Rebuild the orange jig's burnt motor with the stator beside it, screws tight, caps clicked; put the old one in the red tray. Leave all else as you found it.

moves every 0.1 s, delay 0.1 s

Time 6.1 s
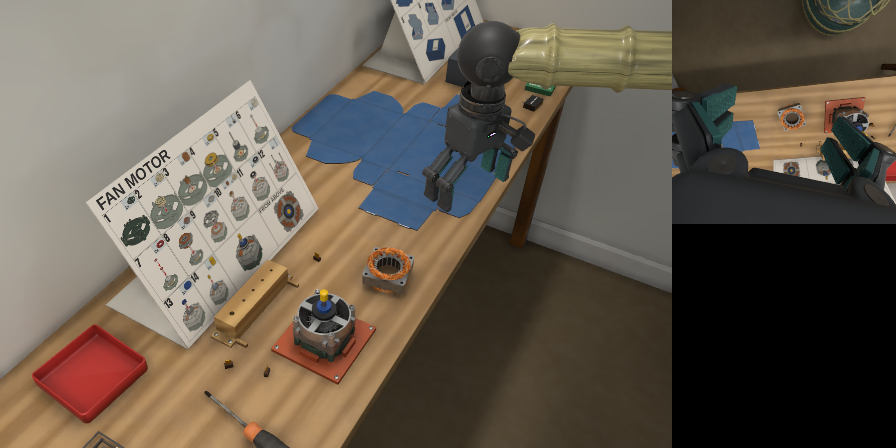C542 R552667456500600500419500442112e669609429

hold
B500500505
B500500517
B500500532
R497500499 B500500547
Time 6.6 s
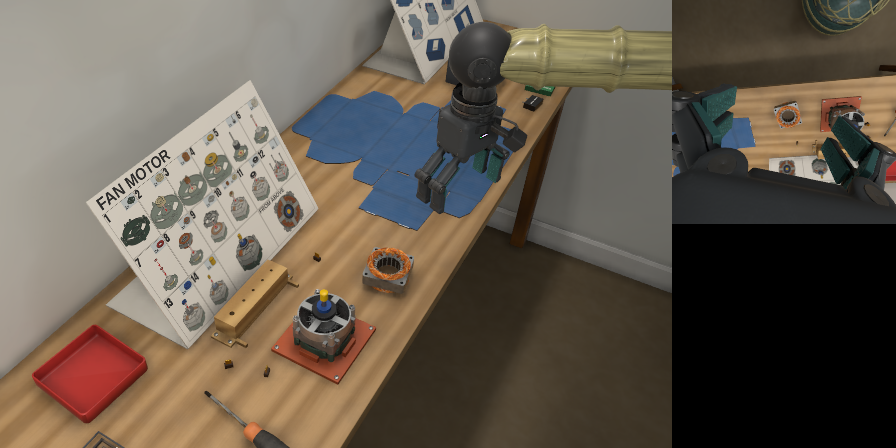C542 R544667454500600500422500438112e662609433

B500500558
R498500499 B500500565
B500500569
R499500499 B500500568
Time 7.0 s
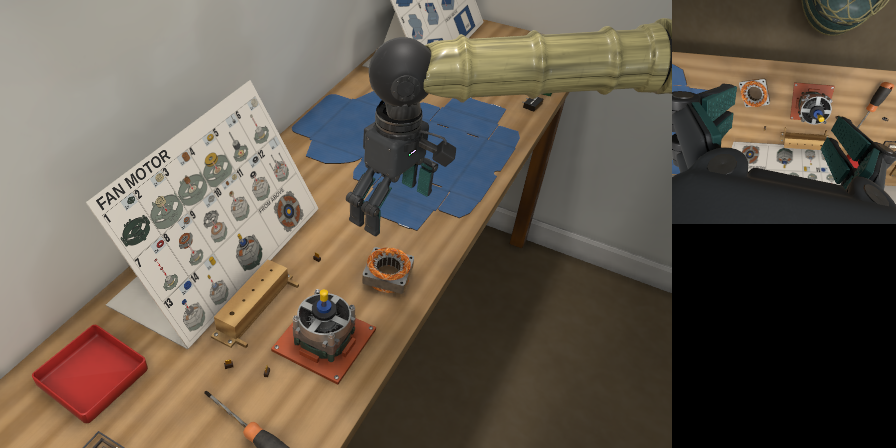C542 R513667440500600500435500424112e633609442

B500500562
B500500552
R501499500 B500500540
B500500525
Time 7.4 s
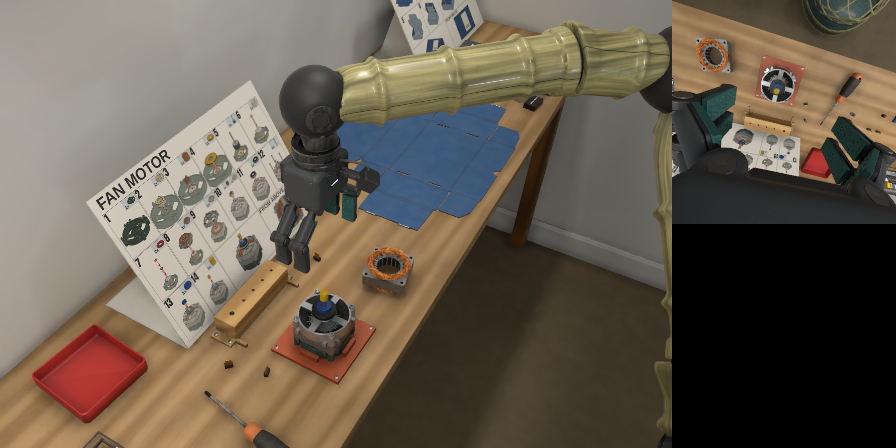C542 R490667424500600500448500415112e609609445

R502499501
hold
hold
hold
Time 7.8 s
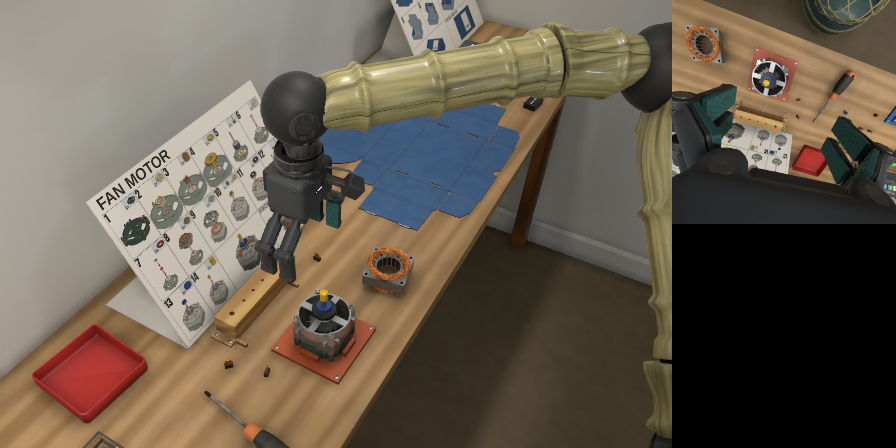C542 R488667423500600500449500414112e606609445

hold
hold
R500500500
hold
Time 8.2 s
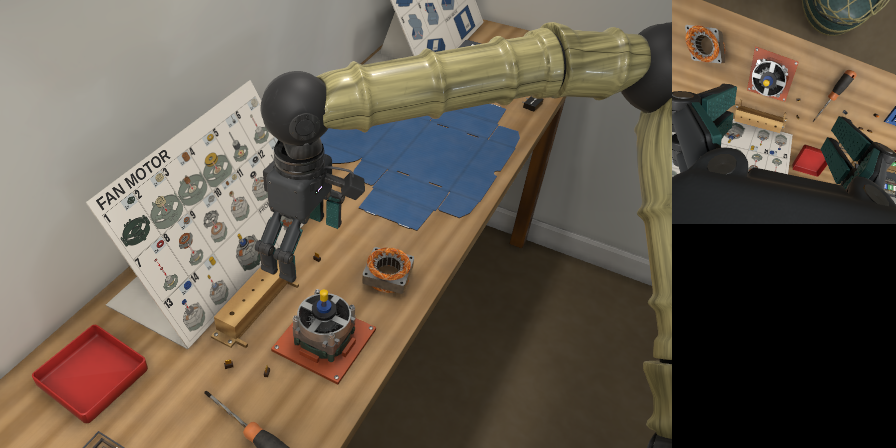C542 R488667423500600500449500414112e607609445

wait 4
Re500497501
hold
Re500495502
R500501500e499494502
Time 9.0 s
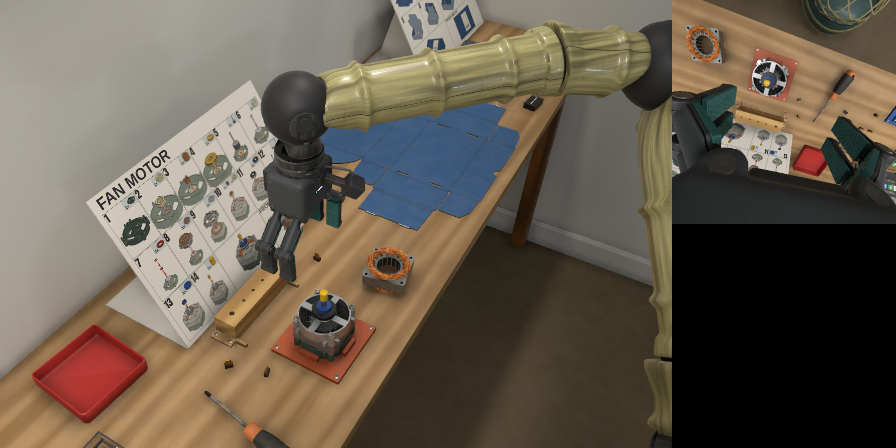C542 R488667423500600500449500414112e607608446

Re499492503
Re499492503
R500500499e499490503
Re499490503
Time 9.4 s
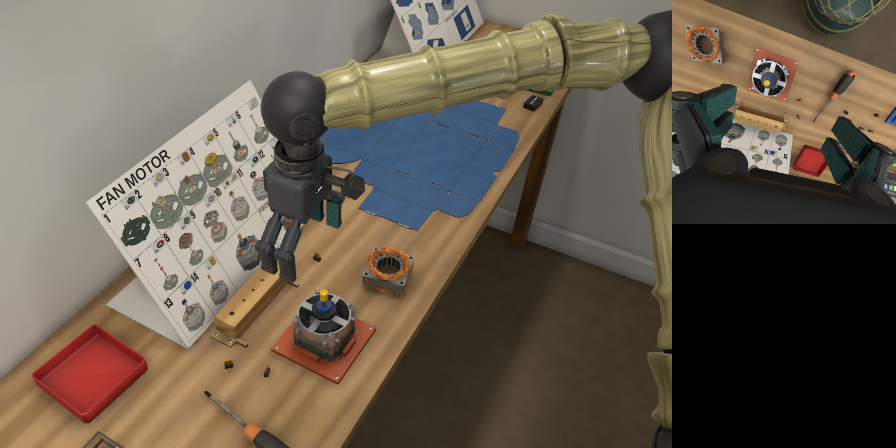C542 R488667423500600500449500414112e606604447

Re499489503
Re499488504
Re498487504
Re498487504
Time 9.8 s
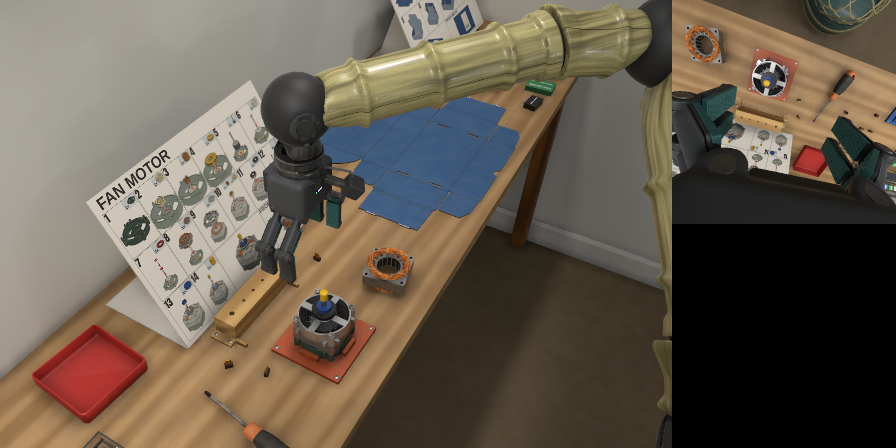C542 R488668423500600500449500414112e605599449

Re498486504
Re498485504
Re497486504
Re497486504
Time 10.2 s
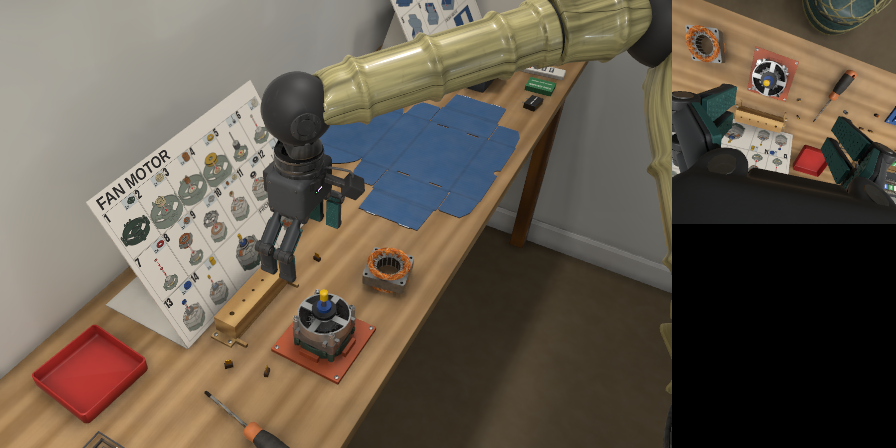C542 R488668423500600500449500414112e604592450

Re497485504
Re497485504
Re496485504
Re496485504
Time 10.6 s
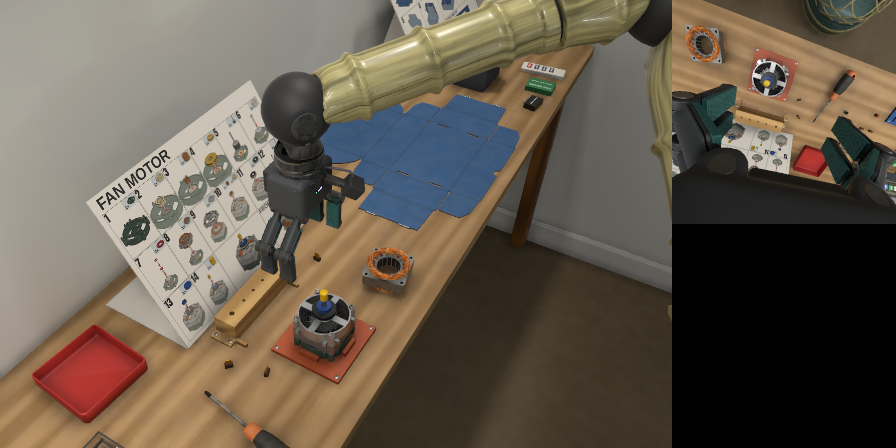C542 R488668423500600500449500414112e603586452

Re496484504
Re496484504
Re495484504
Re495484504
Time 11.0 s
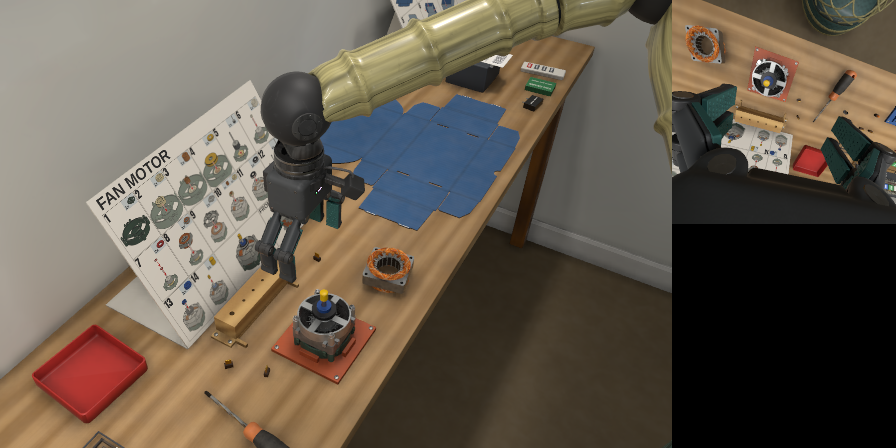C542 R488668423500600500449500414112e600579454

Re495484503
Re495485503
R500499499e495486503
Re495486503
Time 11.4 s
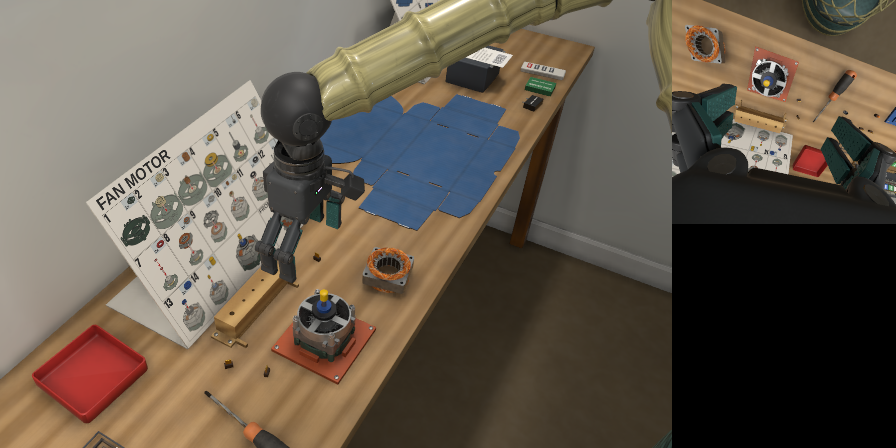C542 R488668423500600500449500414112e598572455

Re495486503
Re495487503
Re495487503
Re494486503
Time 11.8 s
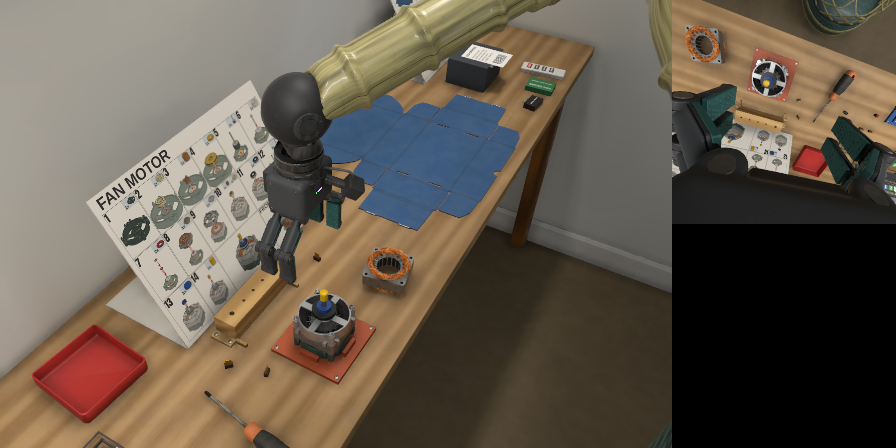C542 R488668423500600500449500414112e595566456

Re494486503
Re495488503
Re496490502
Re497492502
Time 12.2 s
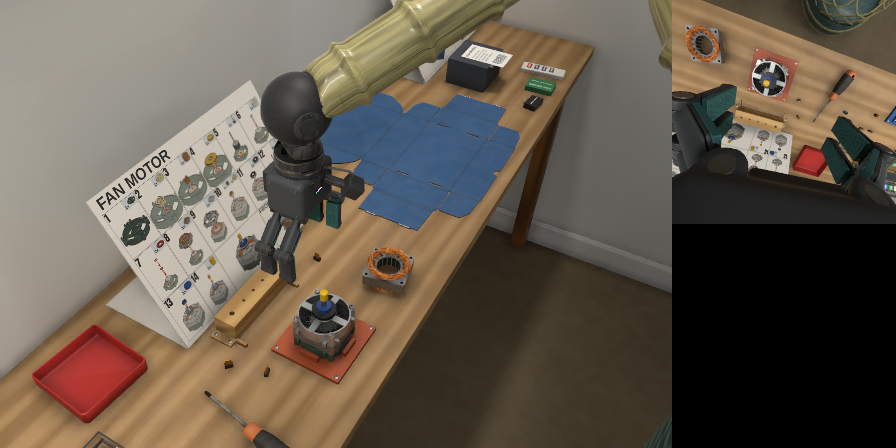C542 R488668423500600500449500414112e593561457

Re497493502
R500498499
Re499495501
hold
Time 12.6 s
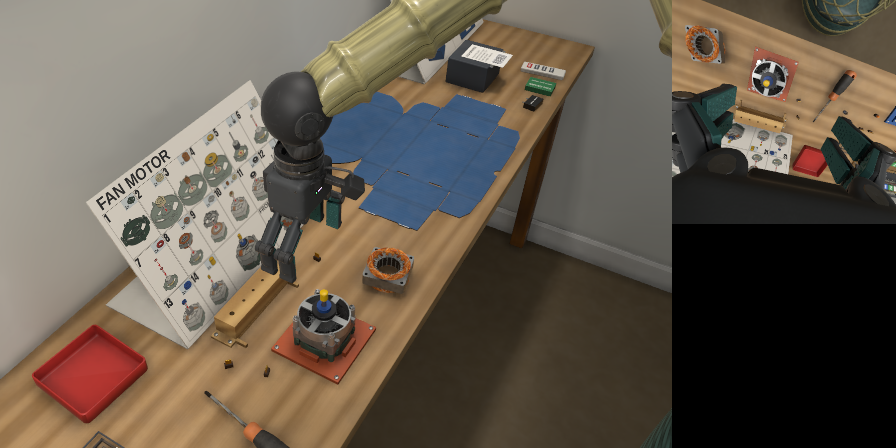C542 R489668423500600500449500414112e592559458

hold
Re499498500
hold
hold
